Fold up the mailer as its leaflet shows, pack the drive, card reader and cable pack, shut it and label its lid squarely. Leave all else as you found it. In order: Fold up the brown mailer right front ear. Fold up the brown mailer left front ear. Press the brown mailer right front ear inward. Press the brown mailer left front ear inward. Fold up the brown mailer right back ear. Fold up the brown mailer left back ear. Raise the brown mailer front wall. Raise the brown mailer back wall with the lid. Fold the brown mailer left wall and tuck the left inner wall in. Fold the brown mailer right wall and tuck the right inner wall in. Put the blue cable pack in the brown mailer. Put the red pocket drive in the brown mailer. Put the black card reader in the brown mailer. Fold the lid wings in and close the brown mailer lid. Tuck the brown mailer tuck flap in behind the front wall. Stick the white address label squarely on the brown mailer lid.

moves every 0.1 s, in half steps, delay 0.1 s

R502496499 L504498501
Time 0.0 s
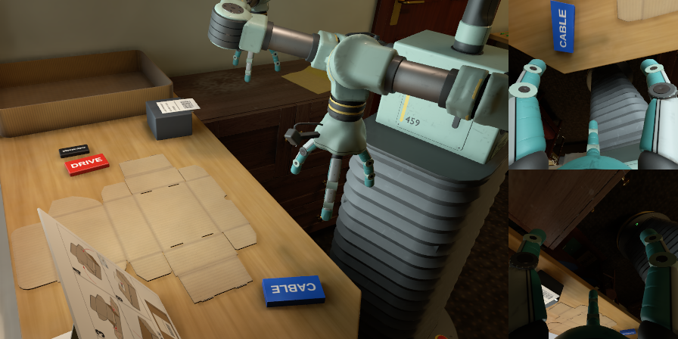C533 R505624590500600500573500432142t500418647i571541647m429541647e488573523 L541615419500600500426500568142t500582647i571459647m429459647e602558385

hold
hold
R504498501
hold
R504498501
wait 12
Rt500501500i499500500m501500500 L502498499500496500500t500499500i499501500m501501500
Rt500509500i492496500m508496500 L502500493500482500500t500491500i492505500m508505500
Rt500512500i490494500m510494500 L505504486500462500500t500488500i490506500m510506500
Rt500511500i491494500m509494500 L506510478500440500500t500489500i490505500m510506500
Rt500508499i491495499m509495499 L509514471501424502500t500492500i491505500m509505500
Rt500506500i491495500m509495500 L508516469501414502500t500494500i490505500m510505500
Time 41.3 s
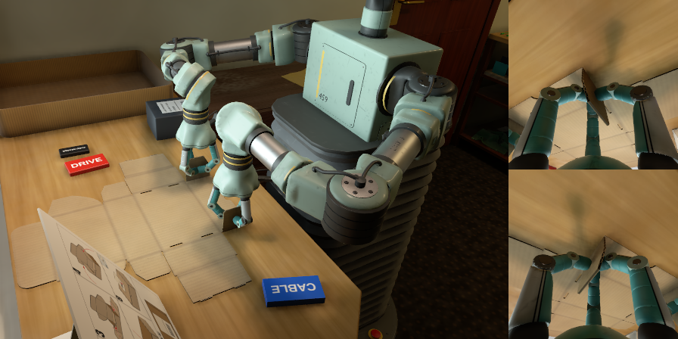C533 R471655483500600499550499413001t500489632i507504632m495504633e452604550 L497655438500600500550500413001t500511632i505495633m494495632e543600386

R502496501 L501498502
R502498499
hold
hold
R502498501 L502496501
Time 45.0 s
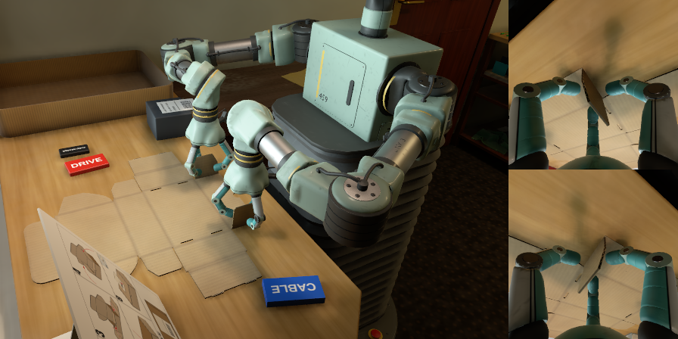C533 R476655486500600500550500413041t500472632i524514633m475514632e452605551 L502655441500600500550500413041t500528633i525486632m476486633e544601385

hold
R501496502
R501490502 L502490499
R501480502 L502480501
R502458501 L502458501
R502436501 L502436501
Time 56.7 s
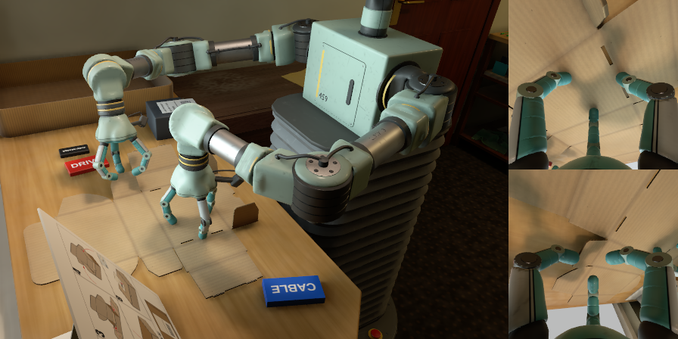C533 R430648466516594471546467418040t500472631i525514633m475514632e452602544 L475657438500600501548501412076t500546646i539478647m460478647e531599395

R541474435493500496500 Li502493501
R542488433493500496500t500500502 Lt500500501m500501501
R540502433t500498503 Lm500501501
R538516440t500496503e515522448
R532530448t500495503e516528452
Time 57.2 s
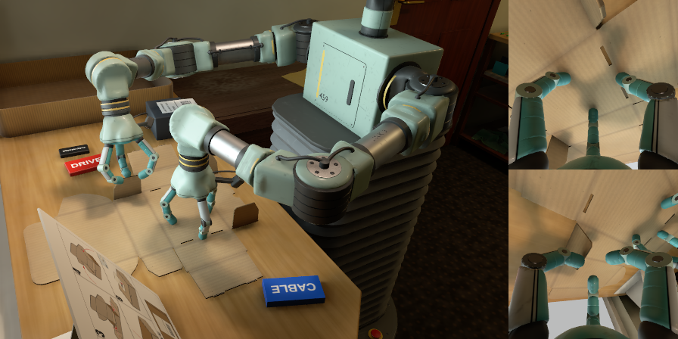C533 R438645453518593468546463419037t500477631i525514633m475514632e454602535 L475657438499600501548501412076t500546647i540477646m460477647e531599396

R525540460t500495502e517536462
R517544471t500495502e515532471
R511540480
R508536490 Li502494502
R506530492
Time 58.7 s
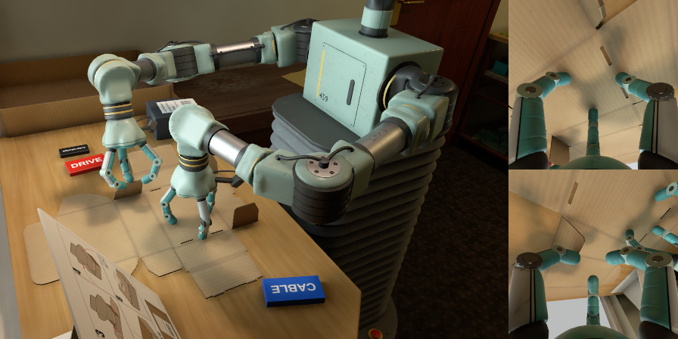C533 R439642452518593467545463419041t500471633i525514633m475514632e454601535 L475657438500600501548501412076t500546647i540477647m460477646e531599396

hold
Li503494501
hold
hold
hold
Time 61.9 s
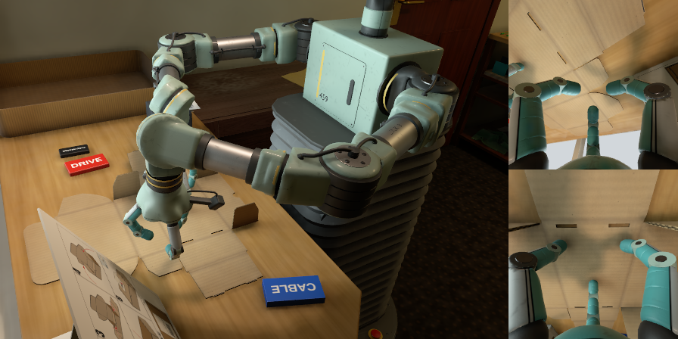C533 R461657462500600500600500498088t500448647i546526646m455526646e454595532 L465642406493599512548514414041t500529632i524486633m476486633e538590389

Rm499500501
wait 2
Ri499500502
Ri498500502
Rm498500502 L498500501
hold
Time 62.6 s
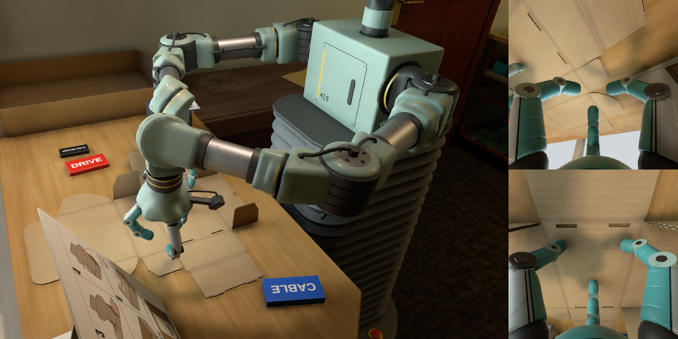C533 R461657462501600500600499498088t500448647i546526646m456526646e454595531 L464643406493599512548514414041t500529632i524486633m476486633e538590389

Rt500499500
hold
hold
Ri497500502m497500502 L500528500
L500558500
Ri497501502 L500584500
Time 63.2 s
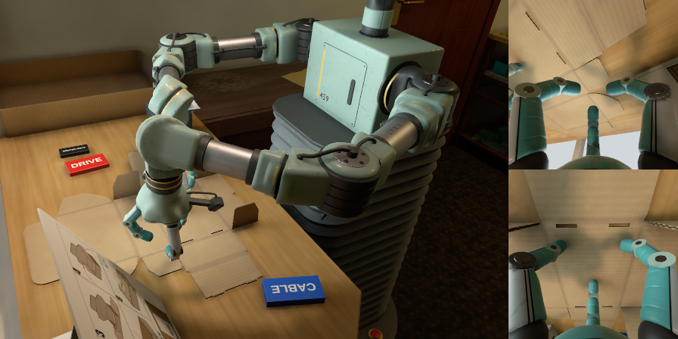C533 R461657462501600500600499499088t500448646i546526646m456526647e454595532 L464646406493599512548514414041t500529632i524486633m476486633e538592389

L500590500
Rm496500501 L498576501
R503528503501500504500 L499554502
Ri496501501 L496530507
L495512512
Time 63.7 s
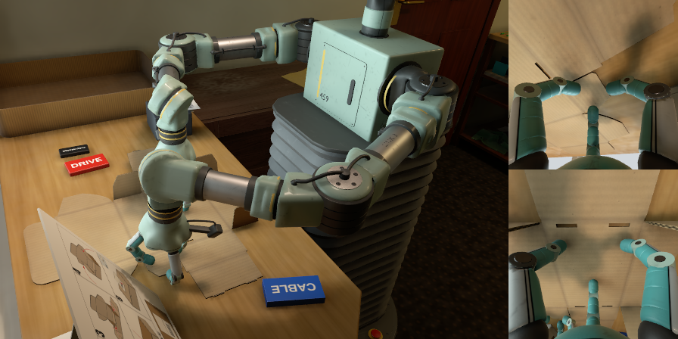C533 R461657462501600500600499499088t500448646i546526647m456526647e454595532 L464660407493599512548514414041t500529632i524486633m476486633e538601390

Rm495501501 L493504514
L493500514
L497496511507500504500t500499501
L498490509514500507500
L500482506520500511500t500496500
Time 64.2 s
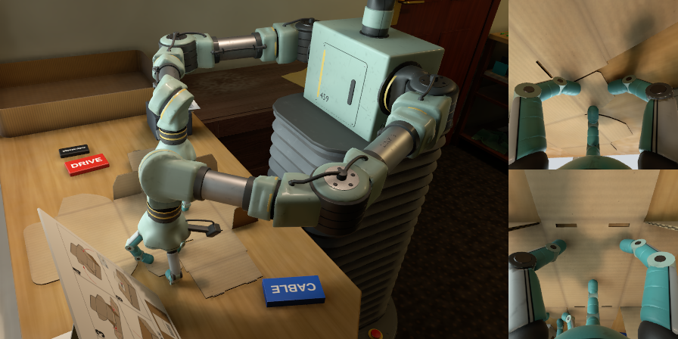C533 R461657462501600500600499499088t500447646i546526646m456525647e454595532 L463660408492599514548516414043t500532633i524486633m476486633e538601390

L498476507522500513500t500495499
Rt500501501m495502501 L496466509522500513500t500494498
Ri496502502 L495460512520500511500t500492498
Rm494502501 L491454521517502508500t500492497
Ri495502501 L485450531512502505500t500491497
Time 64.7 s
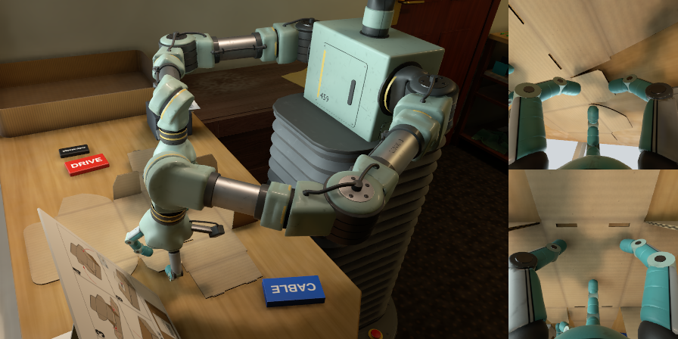C533 R461657462501600500600499499088t500448647i546526647m456526647e454595532 L463654409484595526547531417044t500533635i524486633m476486633e542602387

L478450543t500490496
R501528504 L471454555t500490496
Rt500501500m493502501 L466464565507502502500t500491498
Rm493503501 L464476568509500504500
L464488568t500500503
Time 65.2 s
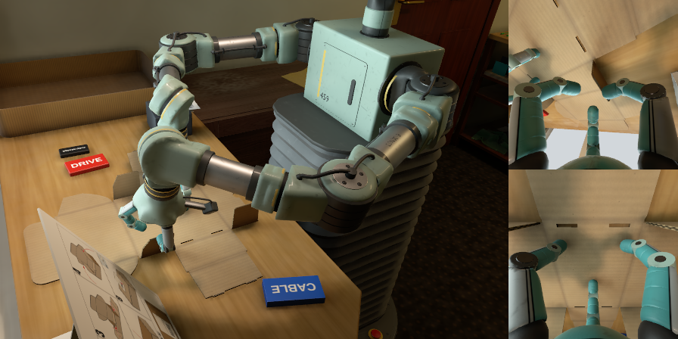C533 R461657462501600500600499499088t500448647i545527646m455526647e454595532 L457645418483594531546535418036t500521629i524486633m476486633e537598391

L464502568t500503503
Rt500500499 L467516563t500504503
Ri495500501 L471530555t500504502
Rt500499499 L478540541t500504502
Rt500499500 L485546529t500505502
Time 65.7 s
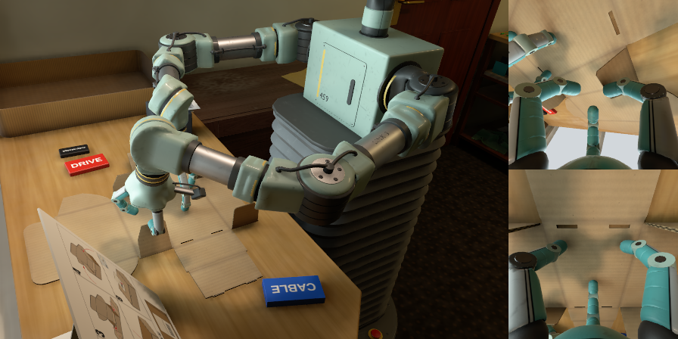C533 R461657462501600500600499499088t500448646i545527646m454526646e454595532 L451648430482593532546537419038t500525632i524486633m476486633e530601397

Ri496500502m494502501 L490542517
L493536512t500504501
Rt500499501 L496530509
Ri496500502 L498524507t500502500
L499504502
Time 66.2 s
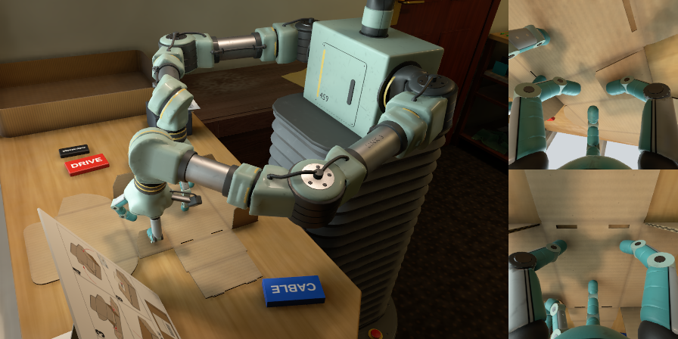C533 R461657462501600500600499499088t500448647i545527647m454526646e454595532 L450655432482593532546537419041t500529633i524486633m476486633e529606399

Rm495502501 L501482498
Ri497499501 L506458490
L511442480t500499500
L518430466
L523428461
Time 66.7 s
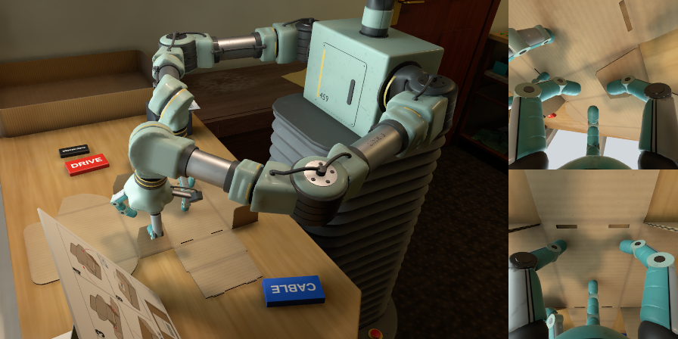C533 R461657462501600500600499499088t500448647i545526646m454526646e454595532 L451647429482593532546537419041t500529633i524486633m476486633e530601397

L520444466
hold
Rt500499500
Ri497499502
hold
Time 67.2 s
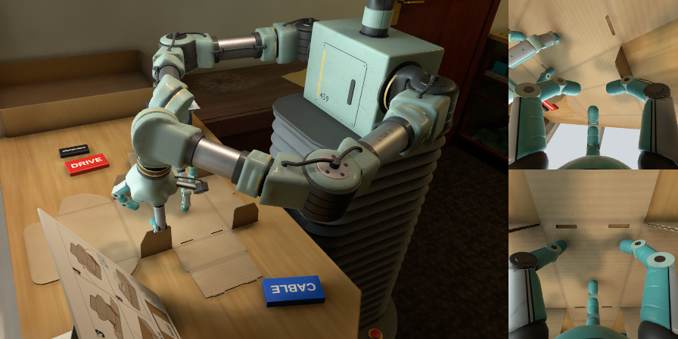C533 R461657462501600500600499499088t500448647i545526646m455526646e454595532 L453641426482593532546537419041t500529633i524486633m476486633e532597394

hold
Ri498499502
L500498500
L502498499
L520500489498500499500
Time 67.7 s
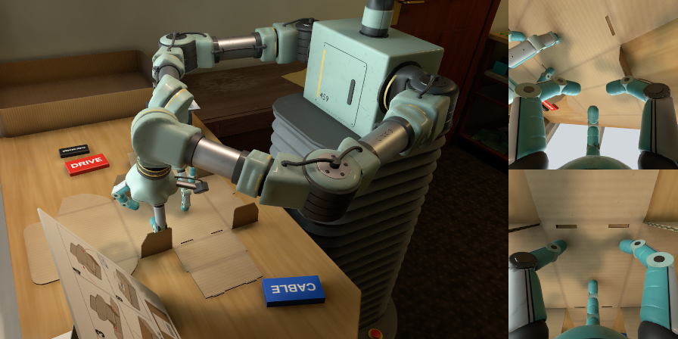C533 R461657462501600500600499499088t500448647i545526647m455526646e454595532 L453641426482593532546537419041t500529633i524486633m476486633e532597394

Ri498500501 L544504472495500497500
L573508454490500494500
L596510439486500493500
L612512431483500490500
L619512427483500490500
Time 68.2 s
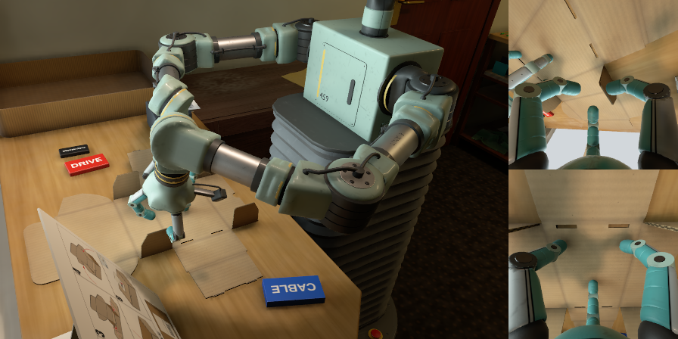C533 R461657462501600500600499499088t500448647i545526647m455526646e454595532 L467643417484595526547530417041t500529633i524486633m476486633e544597385

L621512426485500490500
L619514427485500490500
L616524430485500490500
Ri499500501 L607538434485500490500
L580558452487500491500
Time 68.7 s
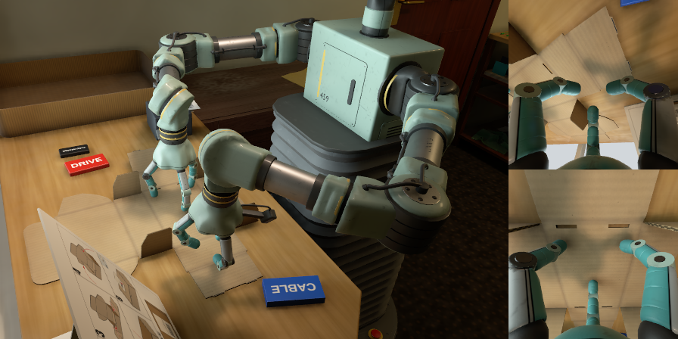C533 R461657462501600500600499499088t500448647i545526646m455526646e454595532 L493648401491599514549517414041t500529633i524486633m476486633e564595375

L548574471
Rt500499500m495503502 L520572490
L504560501
L498538507
L495520512
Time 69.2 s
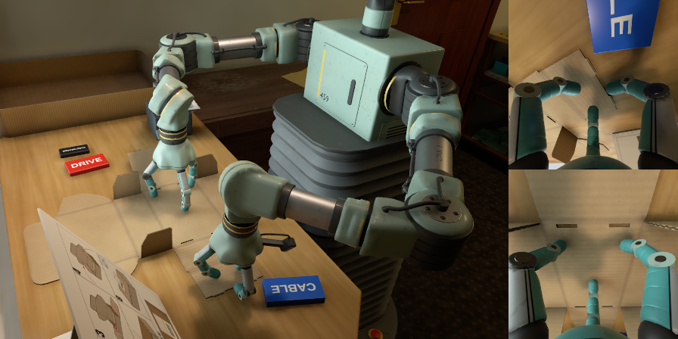C533 R461657462501600499600499499088t500447647i546526646m456526647e454596532 L497660399493599512549514414041t500529633i524486633m476486633e568601374

L491506515
Rm494503501 L490502517
Ri497500502 L493500514
Rm493503501 L496498509
L498494507504502501500t500498500
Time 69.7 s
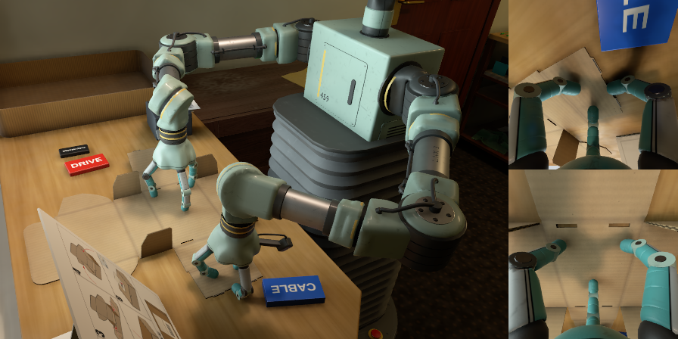C533 R461657462501600499600499499088t500447647i546526647m456526647e454596532 L496660401493599511549513414042t500530633i524486633m476486633e567601375

L497490505507502504500
L497482505512500507500
Ri497500501m493503500 L497474505515500509500t500496499
Rt500500499 L496468507517500508500t500495498
Rm492503500 L496466509517500510500t500494498
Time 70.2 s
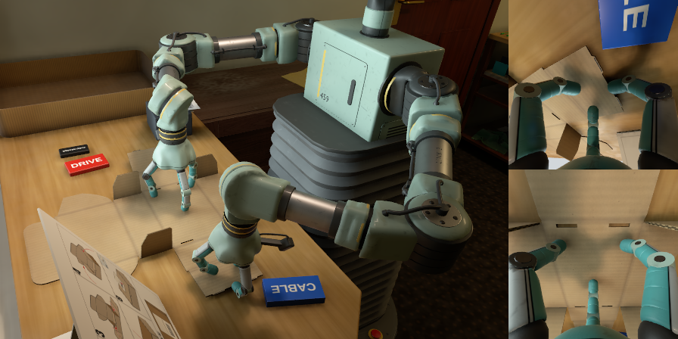C533 R461657462501600500600499499089t500447646i546526647m455526646e454595532 L495657401489598518548521415043t500532634i524486633m476486633e569602374

Rt500501500 L495466512517502510500t500493497
L491464515517502510500
Rm492504501 L491464519517502508500t500492497
Ri496500501 L489466522515500509500t500492497
L486470524512500507500t500491497
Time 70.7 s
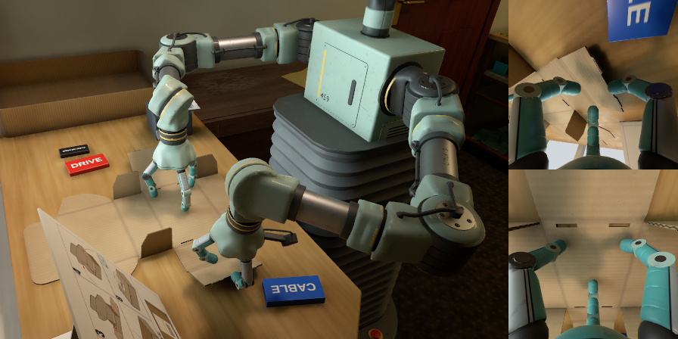C533 R461657462501600500600499499088t500447646i546526646m456526646e454595532 L495650402484595528547532418042t500531633i524486633m476486633e572601373

L485472529510500506500
Rt500501501i496500502 L484474531t500492498
Rm491504502 L482476534
L481480536t500498502
Rm491504501 L481480536t500500503
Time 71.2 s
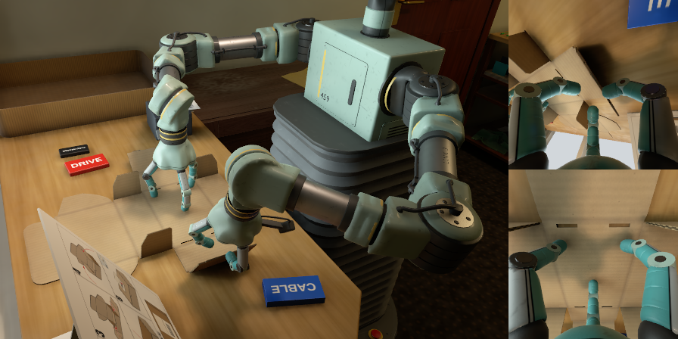C533 R461657462501600500600499499088t500448647i545526647m455526647e454595532 L492645407482593532546537419036t500522629i524486633m476486633e570600374

Ri496500501 L491484519499502498500t500502504
L505488495495502497500t500504504
L519488470488500493500t500505504
Ri496499501 L525484454478500489500t500504503
L522484459480500489500t500503500
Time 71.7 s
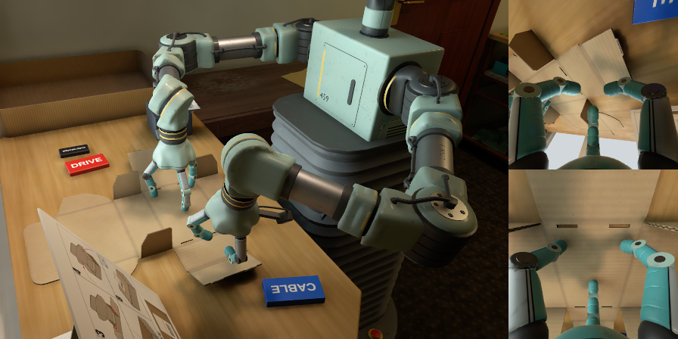C533 R461657462501600500600499499088t500448647i545527647m455526647e454595532 L493642406485595527546531417040t500527634i524486633m476486633e569597374

Rt500499499
hold
Rm491504500
hold
hold
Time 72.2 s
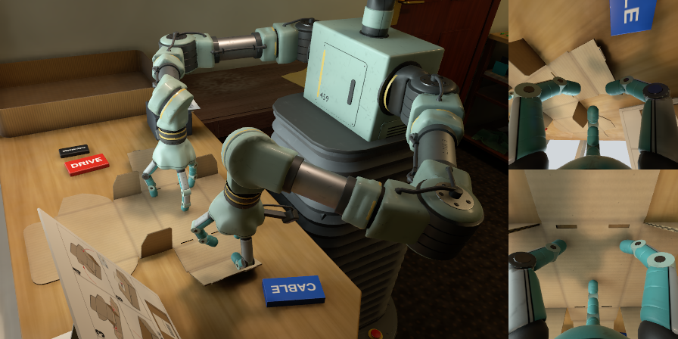C533 R461657462501600500600499499089t500447646i545526646m454526646e454595532 L495641402488597522547525415041t500528633i524486633m476486633e569594373

Rt500500501 Lt500494502i499501505m506504504
R502526501 Li511494505
Rt500501501 Lt500495502i513492505m504503504
Ri497499501 Lt500499502i515491505m499499505
Rm492504501 Li511494504m496498505
Li508495503m496497505
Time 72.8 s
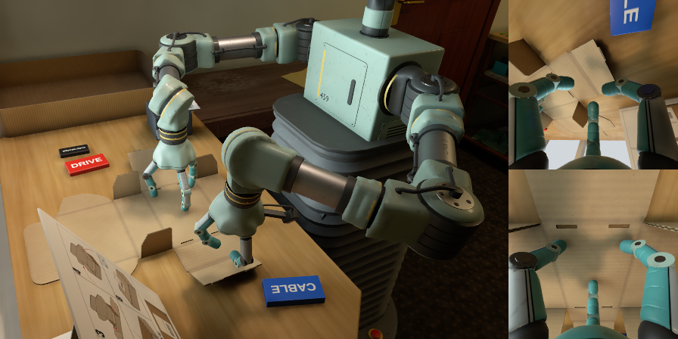C533 R461657462501600500600499499089t500448647i545526646m454526646e454595532 L495641402488597521547525415045t500523636i538478640m479488639e569594373

Lt500500501i507496503m495497505
Li507496503m495497505
Ri497498502m492503501 Lt500501502i506496503m495497504
Lt500503504i506496503
Lt500505506i507496502
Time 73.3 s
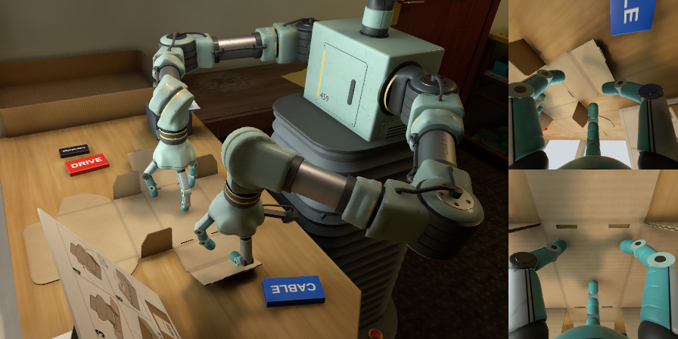C533 R461657462501600500600499499089t500448647i545526646m455526646e454595532 L495641402488597521547525415059t500523638i549472645m471483647e569594373

Lt500507506i507496501
Rt500501499 Lt500507506i507497501
Ri498498501 Lt500506504
L501498504
L507498527495508497500
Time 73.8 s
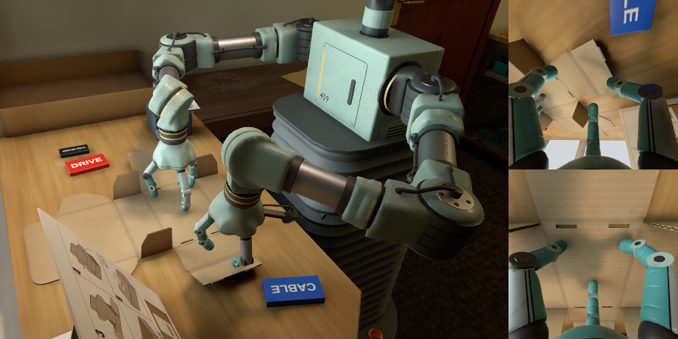C533 R461657462501600500600499499088t500449646i545526647m455526646e454595532 L495641402488597521547525415074t500533647i558467647m470483647e569594373

Rt500499500 L515496556492518494500
L524494591489528489500
Rt500499501i497499501 L531492616486536487500
L535490631484540486500
L537490637484542486500
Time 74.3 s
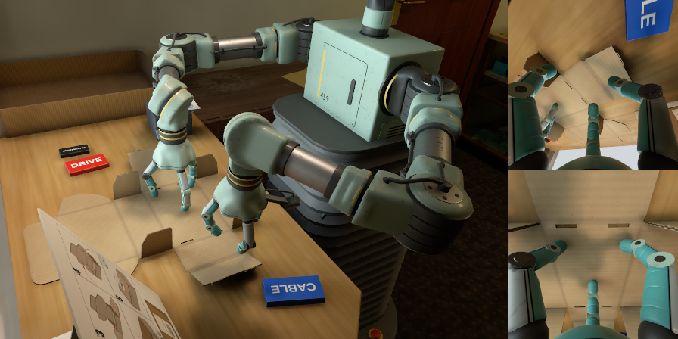C533 R461657462501600500600499499088t500448646i545526646m455526646e454595532 L499640416496599517535517408074t500534647i559467647m470483647e561591376

L538500635483542484500
Rm492504501 L536514627486540485500
L527540592489528489500
Rm492505501 L516558554494518493500
Rt500498500 L508552523
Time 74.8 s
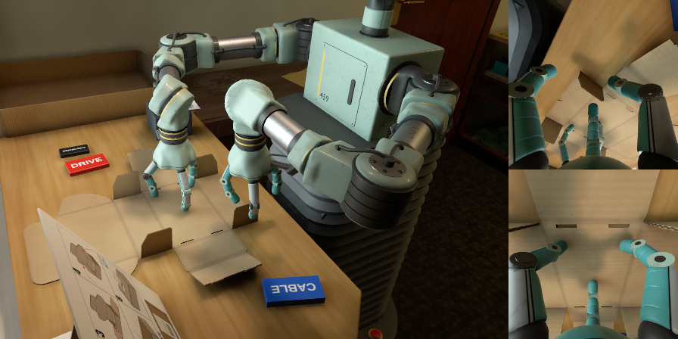C533 R461657462501600500600499499088t500449647i545526646m455526647e454595532 L506643440508600505512504401074t500534647i559467647m470483647e545591384

hold
hold
Ri498499502 L501504502
Rt500498500
L500500500
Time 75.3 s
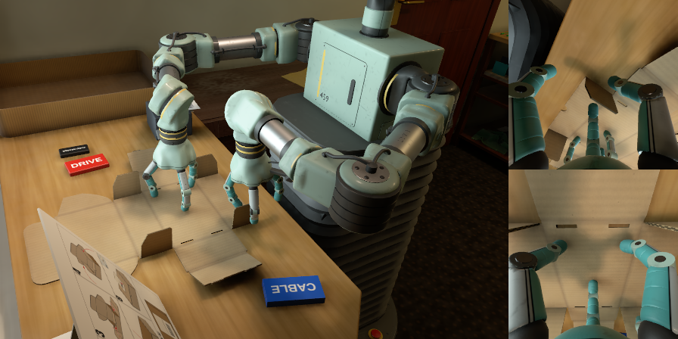C533 R461657462501600500600499499088t500448647i545526646m455526647e454595532 L506649442509599505509504401074t500534647i559467647m470483647e545594384

Rt500498500 Lt500488500m508505500
Lt500485502m511506501
Lt500484501m514508498
Lt500481498m515509496
Ri498499501 Lt500484496m516509494
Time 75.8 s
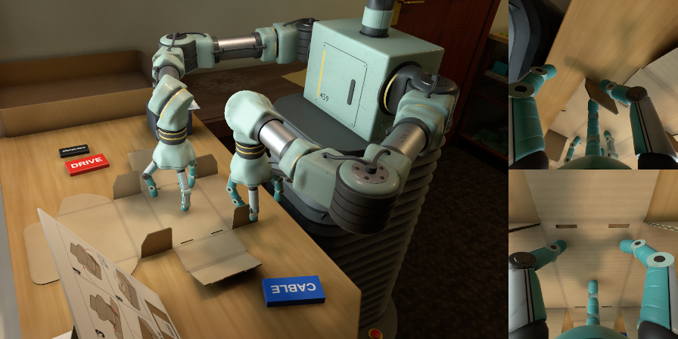C533 R461657462501600500600499499088t500448647i545526647m455526647e454595532 L506649442509599505509504401052t500516648i559467647m484490646e545594384

Lm515509495
Lm514508494
Lt500494498m514509493
Lt500491496m514509492
Lt500488494
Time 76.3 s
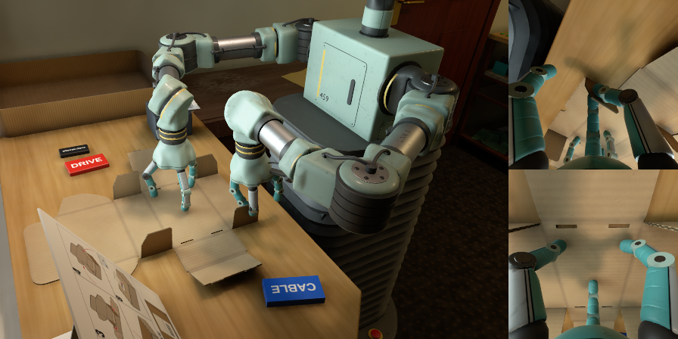C533 R461657462501600500600499499089t500448647i545526646m455526647e454595532 L506649441509599505509504401040t500508647i559467647m493496644e545594384

Lt500485491
Rm491504501 Lt500484490
Lt500484489
hold
hold
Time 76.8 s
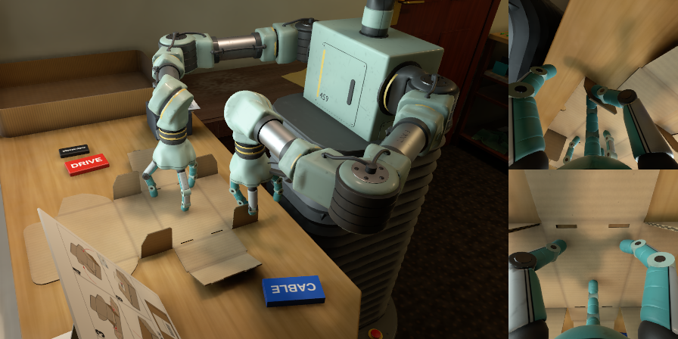C533 R461657462501600500600499499089t500448647i545526646m455526647e454595532 L506649441509600505509504401038t500505645i559467647m494493645e545594384

hold
L497494503500500500500
Rt500499501 L490488503
L483480498499500502500
L475476492497500505500
L469474484496500507500
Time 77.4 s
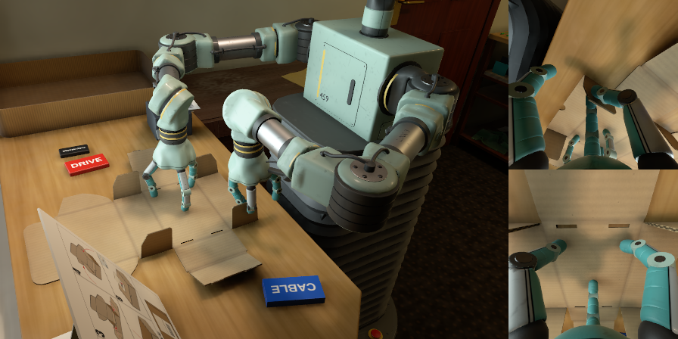C533 R461657462501600500600499499088t500448647i545526646m455526647e454595532 L504647441508600504509504401038t500504644i559467647m494492645e544592385

L461474479496500509500
L456476474494500510500
Rt500500499i499499501m492505500 L452482474494500510500
L450484474494500510500
Rt500502499i497496500m503500500 L450492474
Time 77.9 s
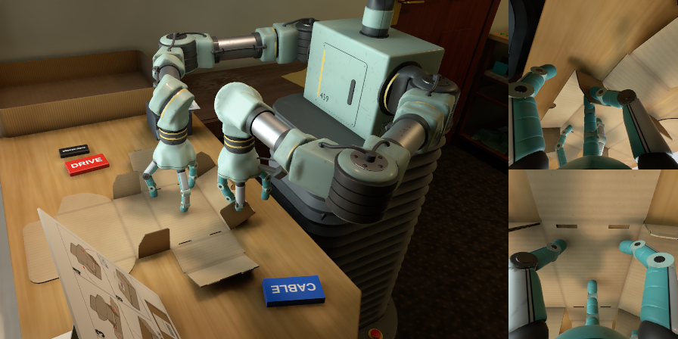C533 R461657462501600500600499498089t500447647i544527646m453525647e454595532 L497644437503600502509501400038t500502643i559467647m496489645e543589386

Rt500507500i492494500m511496500 L452500476
Rt500508500i492493500m513496500 L456508476
Rt500506500i494495500m510497500 L461514479499500502500
Rt500504500i496497501m508499500 L466518482499500502500
Rt500501500i497498501m505500501 L471518485
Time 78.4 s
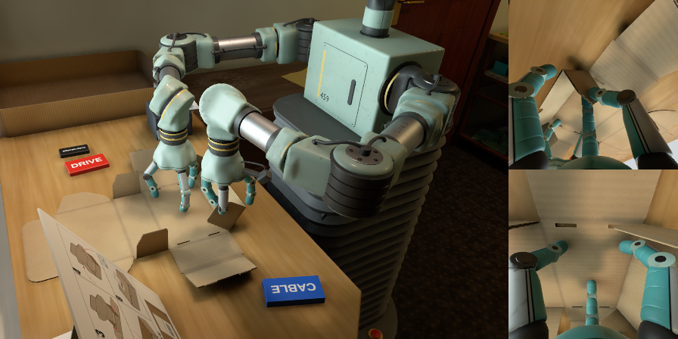C533 R461657461500600500600500498085t500450646i544526646m454523646e454596531 L489645432501600501509500400038t500501642i559467647m499487644e541589387

Ri498498501m504501501 L478518489
Rt500499500i498499501m503501501
Ri499499501
hold
Rm502502501
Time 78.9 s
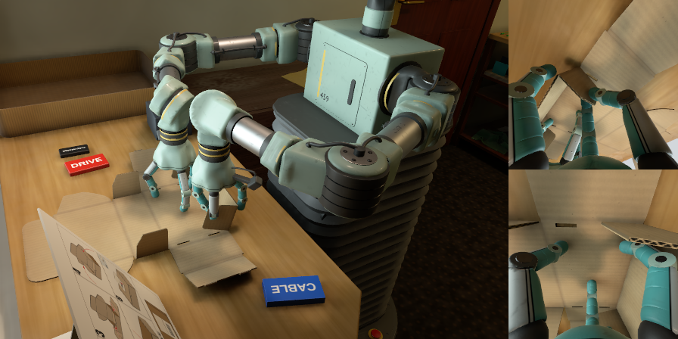C533 R461657461500600500600500498085t500450646i544526645m454523646e454596531 L485647431500600500509500400038t500501642i559467647m500487643e540589387

Ri500499501
hold
Lt500510503m496500500
Lt500515501m491495500
Lt500520505m487492503
Lt500528507i498500500m483488506
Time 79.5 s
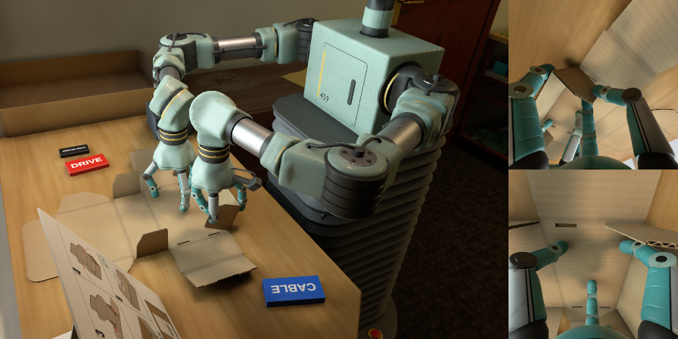C533 R461657461500600499600500498085t500451646i544526645m454524646e454596532 L485647431500600500509500400051t500514644i561466646m494484643e540590387

L500504500t500531506i495501500m482488505
Rt500498501 Lt500528503i492502501m482489504
Lt500525499i490503501m484490501
Lt500523497i490504502m484491500
Rt500498500 Lt500516497i489505502m485492498
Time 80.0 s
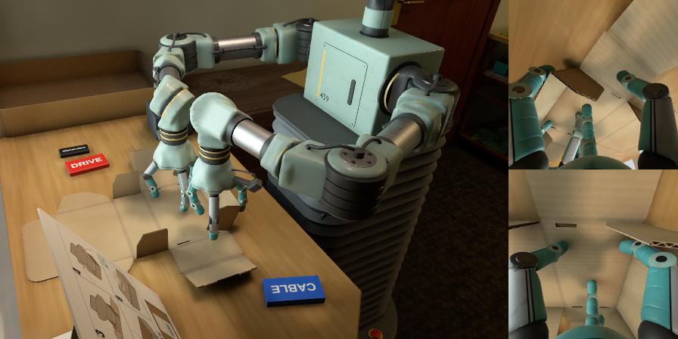C533 R461657461500600499600500498085t500451646i544526645m454524646e454596532 L486648431500600500509500400095t500556649i557466646m469468649e540590387

Li491505503m485492498
Li494505503m485492497
Li498504502m488493497
Li501503501
Li502501500
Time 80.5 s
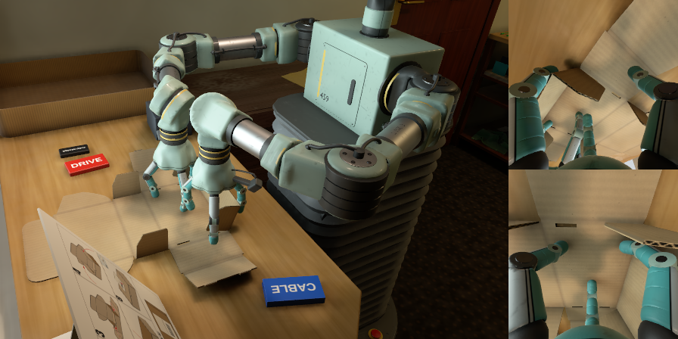C533 R461657461500600499600500498085t500450646i544526645m454524646e454596532 L486648431500600500509500400114t500564647i557468648m450458645e540590387

Li503500498
Li502499498
Lt500502500i498500500m497504501
L490504501501500498500i496501501m495508502
L475508500503500495500m495508502
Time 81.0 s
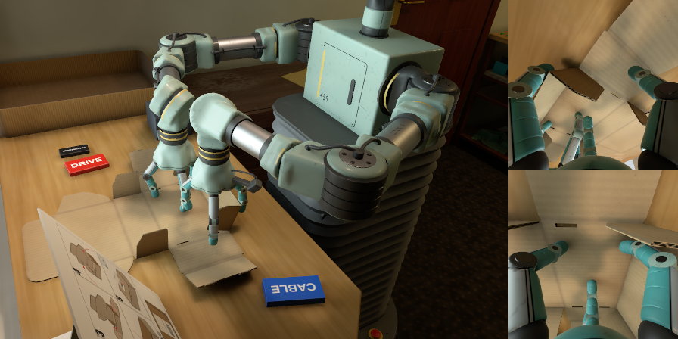C533 R461657461500600499600500498085t500450646i544526645m454524646e454596532 L485648431501600500509500400119t500566647i561465646m445462646e540590388

L470518504i495502501m497506501
L472528510i493502501
L481536513i491502501
L485538514i490502502
L490536511i491502502
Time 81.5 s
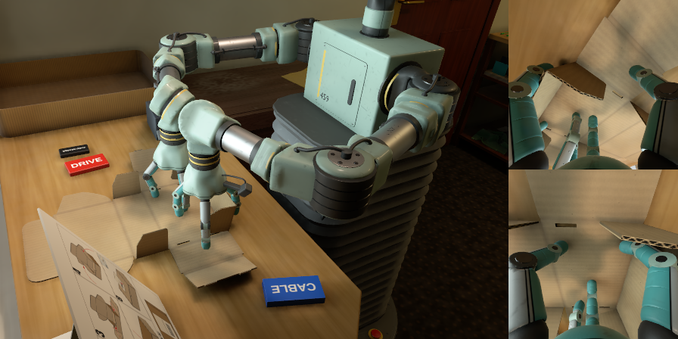C533 R461657461500600499600500498085t500450646i544526645m454523646e454596532 L481653432503600502509501400118t500566647i560466645m443466647e536593390

L493532506i491502502
L497530503
L496528501
L496530501
L498530501i495502502
